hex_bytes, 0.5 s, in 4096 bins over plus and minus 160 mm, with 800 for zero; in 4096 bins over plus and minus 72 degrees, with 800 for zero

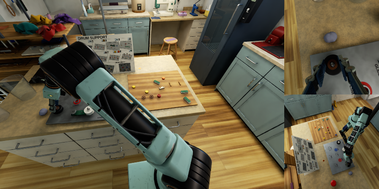R -507 537 391, -47 88 -6, -13 0 99, 37. Base. Camera 611, 0 74 67, 100 0 0

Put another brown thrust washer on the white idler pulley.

72F82A58E800800800B1E800800800
